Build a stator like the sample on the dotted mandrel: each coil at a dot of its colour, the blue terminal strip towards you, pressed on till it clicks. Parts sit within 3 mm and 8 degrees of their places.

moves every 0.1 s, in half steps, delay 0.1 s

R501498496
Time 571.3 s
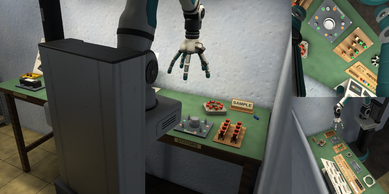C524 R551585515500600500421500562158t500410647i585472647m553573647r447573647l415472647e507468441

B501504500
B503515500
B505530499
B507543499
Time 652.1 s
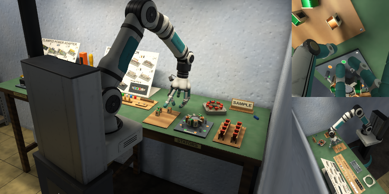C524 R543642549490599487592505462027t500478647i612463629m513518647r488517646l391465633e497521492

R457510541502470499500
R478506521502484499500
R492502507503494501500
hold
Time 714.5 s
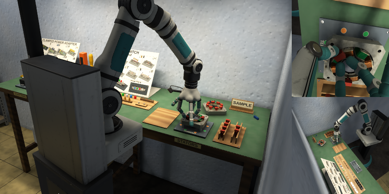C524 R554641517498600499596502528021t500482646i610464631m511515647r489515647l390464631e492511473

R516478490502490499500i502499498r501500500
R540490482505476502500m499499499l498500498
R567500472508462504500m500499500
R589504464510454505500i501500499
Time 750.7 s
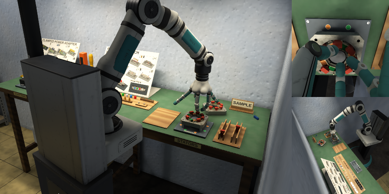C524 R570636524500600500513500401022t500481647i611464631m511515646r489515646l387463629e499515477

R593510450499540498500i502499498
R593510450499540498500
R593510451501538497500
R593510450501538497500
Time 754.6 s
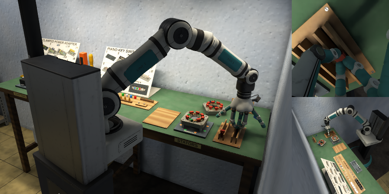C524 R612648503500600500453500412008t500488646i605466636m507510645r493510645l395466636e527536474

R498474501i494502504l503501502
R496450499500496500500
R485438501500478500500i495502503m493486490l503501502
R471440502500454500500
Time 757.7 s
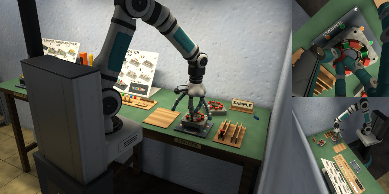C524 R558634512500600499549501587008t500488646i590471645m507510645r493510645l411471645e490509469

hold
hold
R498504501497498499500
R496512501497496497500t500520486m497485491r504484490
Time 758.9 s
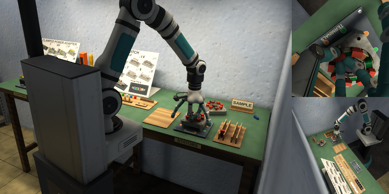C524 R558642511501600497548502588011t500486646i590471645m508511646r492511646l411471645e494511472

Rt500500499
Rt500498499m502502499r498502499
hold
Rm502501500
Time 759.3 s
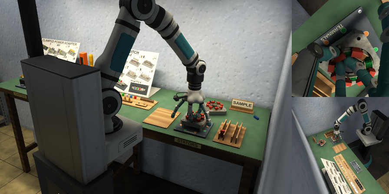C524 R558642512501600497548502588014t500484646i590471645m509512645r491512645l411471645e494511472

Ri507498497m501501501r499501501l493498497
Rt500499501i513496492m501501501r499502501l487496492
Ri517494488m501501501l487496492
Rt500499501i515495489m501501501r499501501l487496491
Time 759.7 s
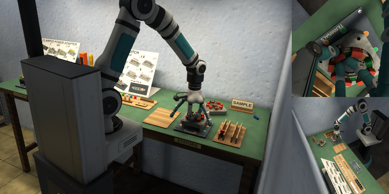C524 R558642512501600497548502588018t500483646i598469641m510513646r490514646l403468641e494511472

Ri511496492l487496491
Rt500499500i506498495m500501501
R499496498i503499497l494498495
R499480498
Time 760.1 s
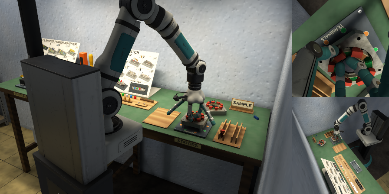C524 R558642512501600497548502588020t500482646i611464631m511514647r489515647l389464631e494511472

R501466496m501501500r500501500
R506468494l499500499
R519478487i501500499
R546492473
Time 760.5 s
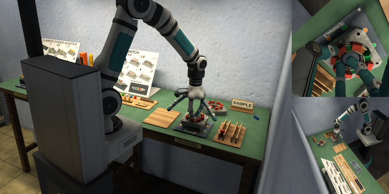C524 R560636510501600497548502588021t500481646i612464630m511515647r489515647l388463630e492510470

R572502458501498502500
R588508448503498501500
R593508446
R590508447502498499500
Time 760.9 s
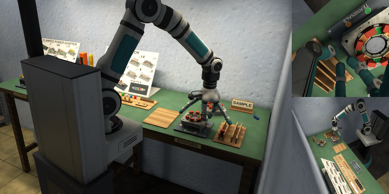C524 R575637502500600499547501588021t500481646i613464629m511515647r489515647l388463629e499513469

R579508453502498499500
R554516466
R528522482
R509516495
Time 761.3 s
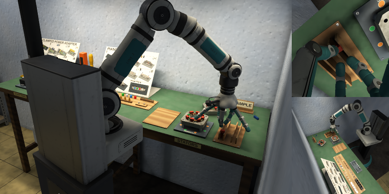C524 R590641494499600500546501589021t500481646i613464629m511515647r489515647l387463629e511520467

hold
hold
R497498499
hold
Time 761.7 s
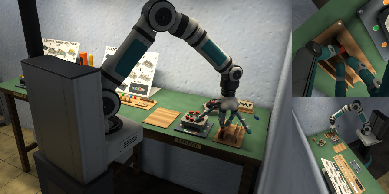C524 R590642494500600499546501589021t500481646i613464629m511515647r489515647l387463629e512520468

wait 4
R500512500502500499500
R500526500502502499500
R500530500
R499522498
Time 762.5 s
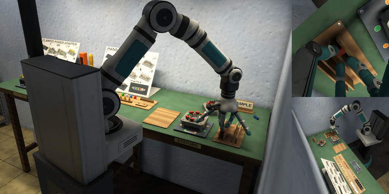C524 R591646494500600500547500588021t500481646i613464629m511515647r489515647l387463629e514522468

R497512499
R497502499
hold
Rt500501500m499499500r501499500
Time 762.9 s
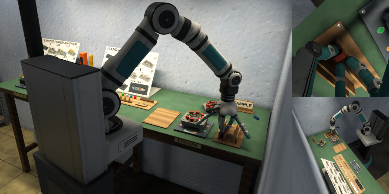C524 R591648494500600500547500588021t500481646i613464629m511515646r489515646l387463629e514522468

Rt500505500m497497500r503496500
hold
Rt500505500m497497500r503496500
Rt500505500m497496500r503496500
Rt500499500r500499500
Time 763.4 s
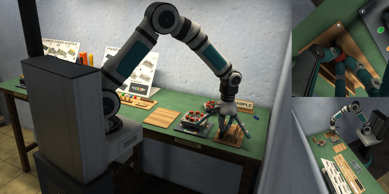C524 R591648494500600500547500588013t500486647i613464629m509512647r491512647l387463629e514522468

Rt500504497i500500501m498497498r502497498
Rt500512492i498500502m494492493r506491493l504501504
Rt500520488i495501505m491488490r510487490l506502505
Rt500521487i494502505m491486490r510486490l506502505
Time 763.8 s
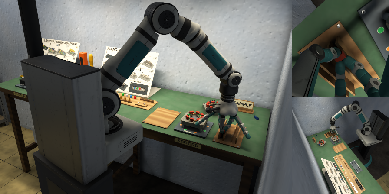C524 R591648494500600500547500588009t500487646i612464630m507510645r493510646l389464630e514522468

Ri494502505r509486490l506502505
Ri494502505l506502505
Ri494502505m492486490l506502505
Ri494502504l506502504
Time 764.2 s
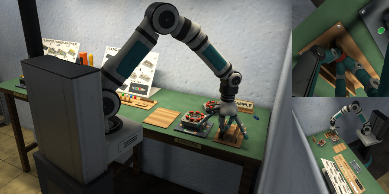C524 R591648494500600500547500588008t500488646i605466636m507511645r493510645l397466638e514522468

Ri494502504l506502504
R499494498i494502504
R499472498i493502504l505502503
R498446501
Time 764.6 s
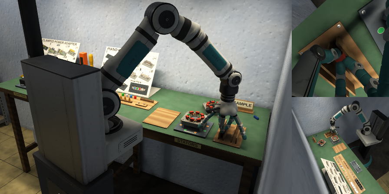C524 R591647494500600500547500588008t500488646i598468641m507511645r493510645l402468641e514522468

R493426505500492500500
R482420510500482500500i496501502m493485490r508485489l503501502
R460440531500454500500
R438468552500428500500
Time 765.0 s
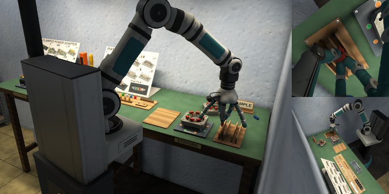C524 R588632496501600500538499593008t500488646i593470644m507510645r493510645l406470643e507517467

R423488565498410501500i497501501r508485490l501500500
R416494568498400501500
R414496568500396500500
R414496568500398500500r507485490l502501501
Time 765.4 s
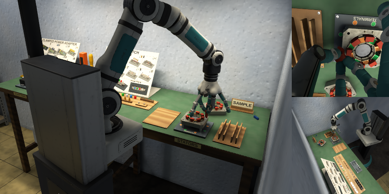C524 R569630512501600499461501592008t500488646i589471645m507510645r493510645l408470644e495511470

R419498566500404500500
R429502559500414500500
R452516538500442500500
R474524517501470502500
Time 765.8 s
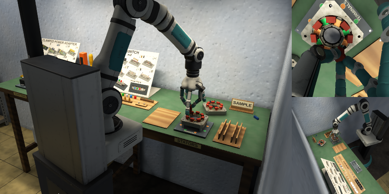C524 R555630523502600499417502556008t500488646i589471645m507510645r493510645l409471645e489510472

R491518505501488502500
hold
hold
hold
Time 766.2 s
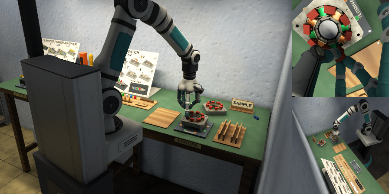C524 R553633525501600499413501548008t500488646i589471645m507510645r493510645l410471645e489510473

hold
hold
R501498497
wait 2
Rt500519487m494485490r506484490l501500500
hold
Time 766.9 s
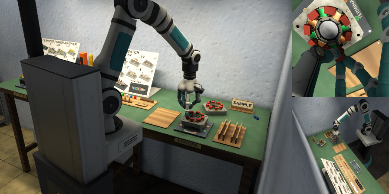C524 R554633525501600499413501549008t500488646i589471645m507510645r493510645l410471645e489510473

R501500496
R501508496502502499500
R501516496
R501524497
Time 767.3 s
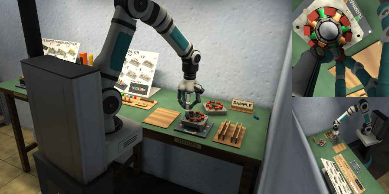C524 R554634525501600500413501549008t500488646i589471645m507510645r493510645l411471645e490510473

R499528498502500499500
R497528499
R497526497t500515490m496489493r505488493
R499516498t500505497m499496498r502496498
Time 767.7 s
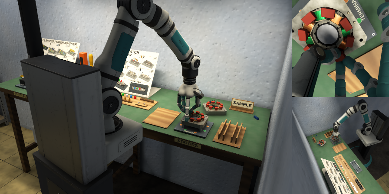C524 R554640525501600501413501549008t500488646i589471645m507510645r493510645l411471645e492512475

Rt500499500m500501500r500501500
R499498498
Rt500499500m500501500r499500500
Rm501500500r499500500
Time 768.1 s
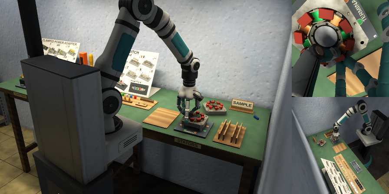C524 R554642525502600501413501550012t500486646i589471645m507512646r492512646l411471645e493512476

Rt500498499m502501499r498501499
Rt500498499m502501499r498502499
hold
Rt500498500i503499499m501501500r499501500l497499499
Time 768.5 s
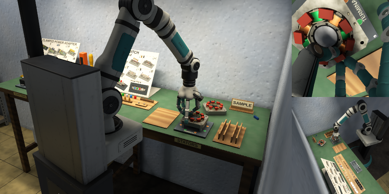C524 R554642525502600501413501550014t500484645i589471645m509513645r491512645l411471645e493512476

Rt500498501i512496493m501501501r499501501l488496493
Ri513496492l487496492
Ri515495490m501501501r499501501l484495489
Ri511496492m501501501l488496491
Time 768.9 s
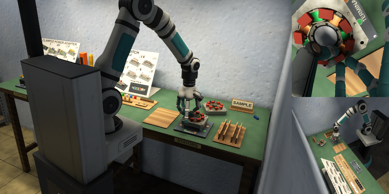C524 R554642525502600501413501550018t500482646i597468641m510514645r490514646l402468641e493512476

Ri508497494l491497493
R499496498i507498495l494498495
R499480498i505499496
R499464498i504499497l497499498
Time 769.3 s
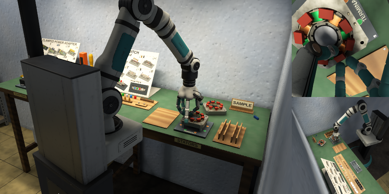C524 R554642525502600501413501550020t500482646i609464632m510515646r490514646l390464632e493512476

R499458498
R499464498i503499498
R499478498i501500498
hold
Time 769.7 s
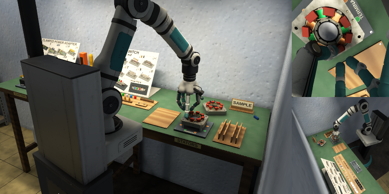C524 R554635525502600501413501550020t500482646i612463630m510515646r490514646l387463629e489510473

Ri501500499
Ri504499496
Ri504499496 B500499500
B501492500
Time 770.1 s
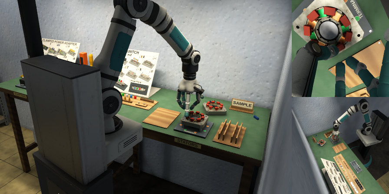C524 R554634525502600501413501550020t500482646i611464631m510515646r490514646l387463629e489510473

Ri503499497 B502480500
R504500494500500500500 B504465500
B506453500
B507445500
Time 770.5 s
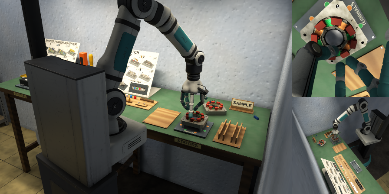C524 R560634520502600500413502549020t500482646i611464631m510515646r490514646l387463629e496510469

B507441500
B507440500
B506444499
B505452499
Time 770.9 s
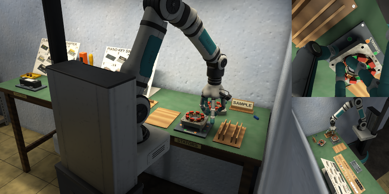C524 R582634507502600501413501550020t500482646i612464630m510515646r490514646l387463629e517510455

B504463500
B503477500
hold
hold
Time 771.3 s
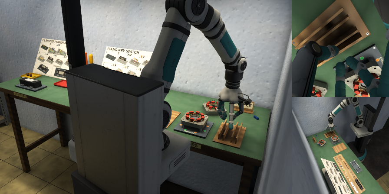C524 R597634498501600501413501550020t500482646i612464630m510515646r490514646l387463629e531510446

hold
hold
hold
R501498497
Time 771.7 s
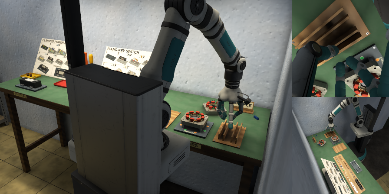C524 R596634498502600501413501550020t500482646i612464630m510515646r490514646l387463629e531510447

hold
hold
hold
R517506517499508503500i501499499
R539516537496518506500t500503499m499498499r501498499l501500501
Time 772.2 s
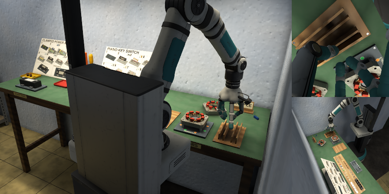C524 R596634498502600501413501550020t500482646i612464630m510515646r490514646l387463629e531510446

R559526558493528509500t500501500m500499500r500500501l500500499
R569530569493532511500t500502499m499498499r501499499l501500500
R573534576494536513500t500504498i498501502m497496498r502497498l503501502
R573532576496536512500t500499501i500500499m500501501r500500501l498499498
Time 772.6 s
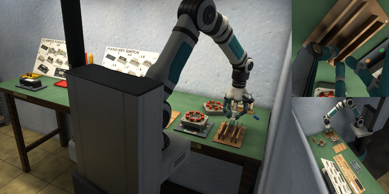C524 R609640512494600496426498567017t500484646i612463629m510513646r490514646l390464632e549525462

R572532572496534512500r499501501l498499498
R568530565498532511500l495498495
R548528547499524509500
R526524527501514504500i501500500
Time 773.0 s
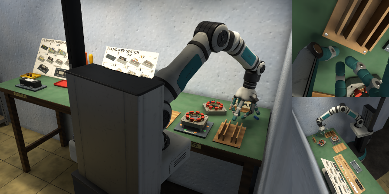C524 R622646525484599494443496582018t500483647i612464629m510514647r490514646l391464633e560541471

R510512511i500500501
R503502501i500500501
hold
R499498498500500500500
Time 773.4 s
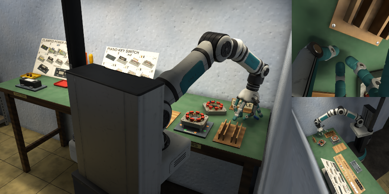C524 R626650529482598496449494586019t500483647i613463629m510514647r490514646l391464633e564548473

hold
hold
R499514498i501500499
R498526501
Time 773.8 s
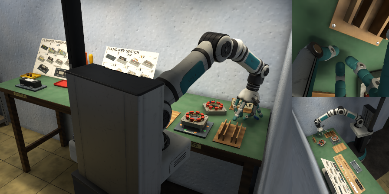C524 R626650529482598495449494586019t500483647i612464630m510514647r490514646l391464633e564548473

R498524505
R500512511
R501504515i502499498
R503500514
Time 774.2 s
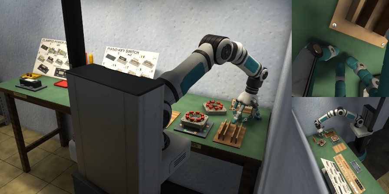C524 R626654531482598495449494586019t500483647i611464631m510514647r490514646l391464633e565551475

R501498510
Ri501500499
hold
hold
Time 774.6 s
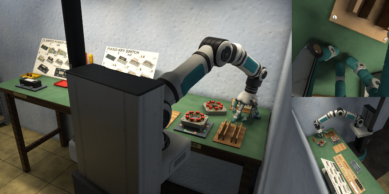C524 R626655533482598495449494586019t500483647i613463629m510514647r490514646l391464633e565553476

R501484496
R500470494t500498500i502499498m501501500r499501500
R498462494t500495500m503504500r497504500
R499464496500504500500t500492500m505507500r495507500
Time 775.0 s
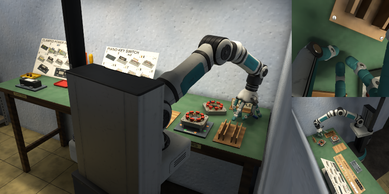C524 R626651533482598496449494586020t500482647i612464630m510515647r489514646l391464633e565551475

R501470502500522500500t500491500i501500499m506508500r495508500
R505480507500546500500
R507488513499572498500
R510492516499592496500m501501500
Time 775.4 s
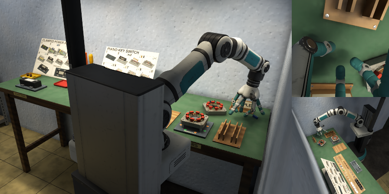C524 R627646534481598500470495595038t500472647i613464629m516522647r484522646l391464633e564548474

R509494518499600496500
R510494518499602496500
R509494518497602497500
R509494518497600499500
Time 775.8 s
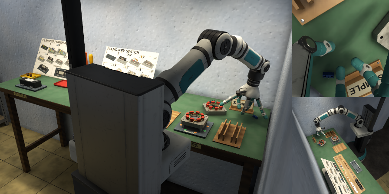C524 R629645538488599510543496590040t500472647i613464629m516523647r484523646l391464633e563546472

R509494518497598499500
R509494518496598499500
R509494518496598501500
R509496518496596501500
